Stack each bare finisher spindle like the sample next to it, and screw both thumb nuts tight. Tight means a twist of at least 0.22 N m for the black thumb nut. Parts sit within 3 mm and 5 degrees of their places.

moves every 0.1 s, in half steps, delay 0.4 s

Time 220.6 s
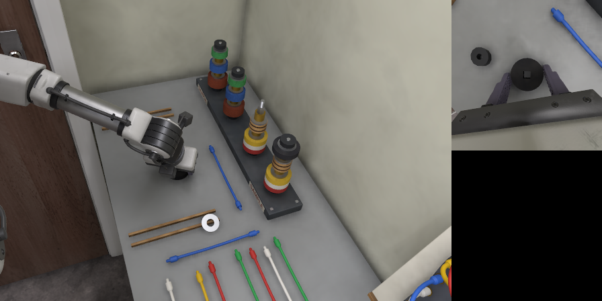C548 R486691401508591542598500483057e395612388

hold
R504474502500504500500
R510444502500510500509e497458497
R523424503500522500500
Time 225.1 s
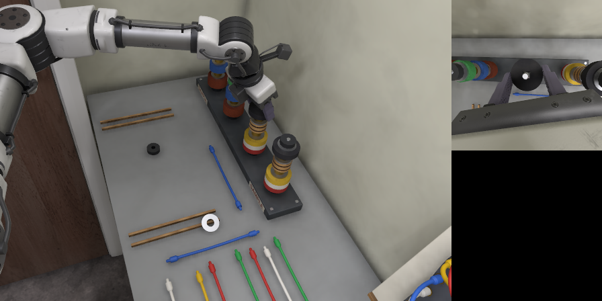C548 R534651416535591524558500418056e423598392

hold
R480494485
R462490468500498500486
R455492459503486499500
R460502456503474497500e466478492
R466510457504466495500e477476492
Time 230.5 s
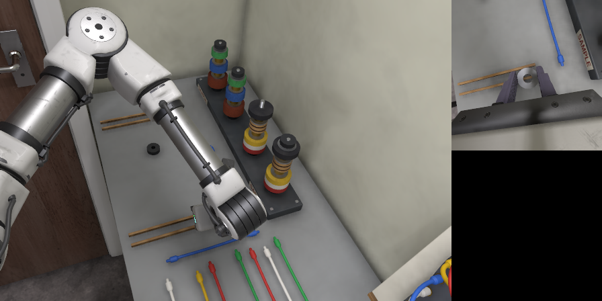C548 R507680367484582555596500529036e456594387

R514460548489534500500
R515458546491536500500
R516458544491536500500
R517458547491536500500
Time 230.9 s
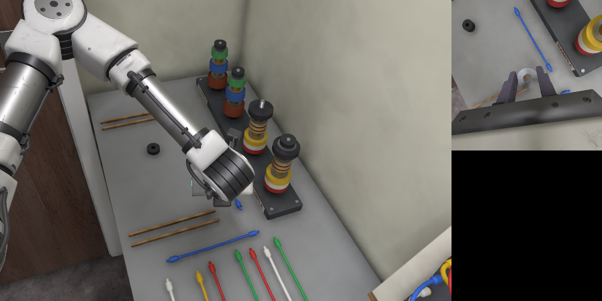C548 R510670375499586551600500503036e441587389

R517460547492536503500
R516460544492536503500
R516458544491536505500
R516458544491536505500
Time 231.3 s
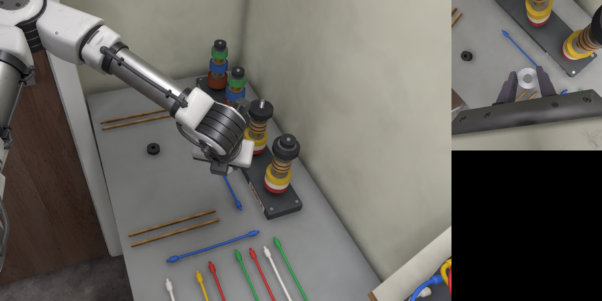C548 R513661385511589544597500477036e427586389

R518460545491536505500e485502500
R518462545491536505500e496502500
R519462546493536506500
R522466544495536507500
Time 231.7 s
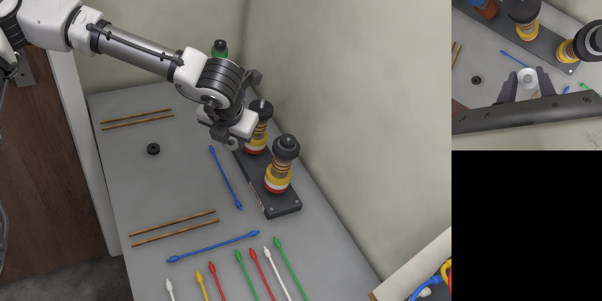C548 R517652394518592534588500453036e418586389

R526472542495534507500
R527480538495530507500
R524490530496524505500
R519496521498518504500e525504502
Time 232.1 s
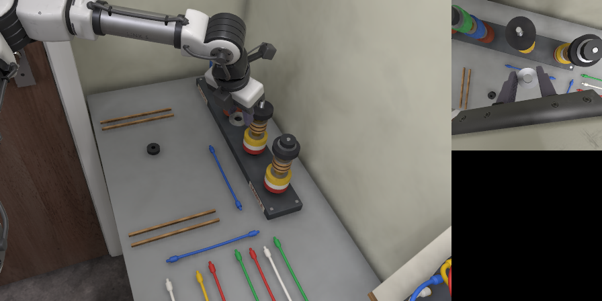C548 R521644404522595523573500431036e417587389

R512498512
hold
hold
hold
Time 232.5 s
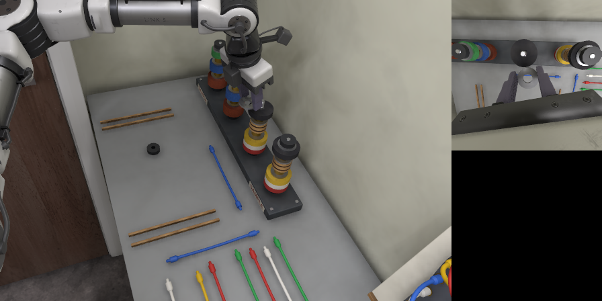C548 R526641411522597514557499418036e424590391

R512502507
R521502516
R529506519
R527508518
R521508516
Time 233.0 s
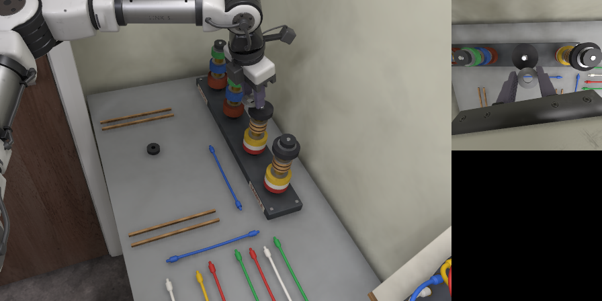C548 R527641412522597514555500417036e425590391

R515508511
R508508506
R504512502e500500500
R500518500e497502501
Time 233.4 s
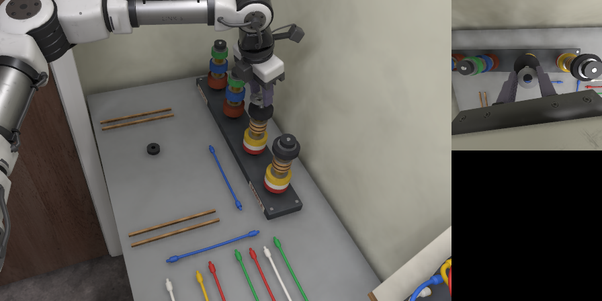C548 R533642416521597514555500417036e431592391

R500524500e495510502
R500524500e495512502
R500518500e499508502
R500512500e497506501
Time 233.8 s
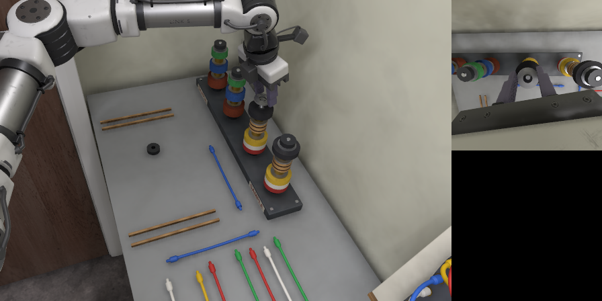C548 R535644417521597514555500417036e434593391

R500508500500500500518e502504501
R500508500e500502500
hold
hold
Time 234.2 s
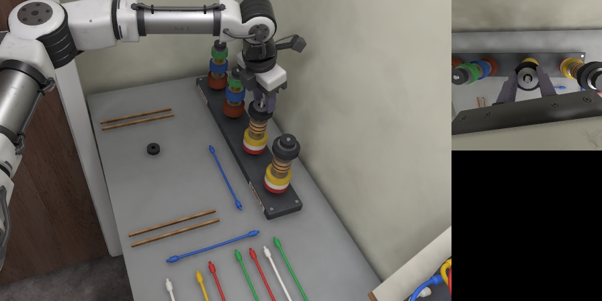C548 R535648417522597514555500417036e433594392

hold
hold
hold
hold
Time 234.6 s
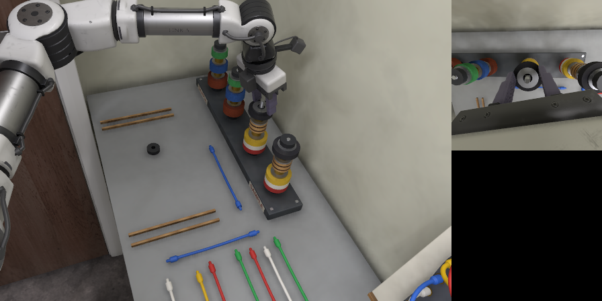C548 R535649417522597515555500417052e433595392

R477500488
R454496476498498499497
R438498473497488503500
R433504478496476505500e450480494
R434514487495468507500
R435522494495464507500
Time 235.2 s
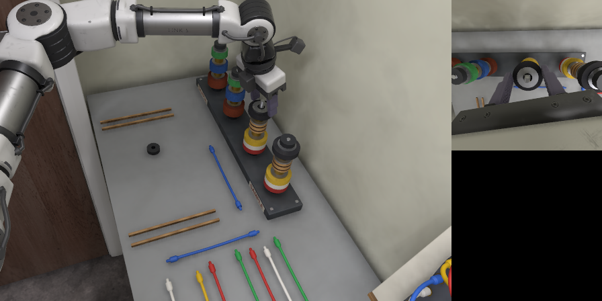C548 R533649416522597515555500417054e432594392

R435528500493464506500
R435532504493466506500
R437534505493466506500e461500494
R439534506492464503500e464500493
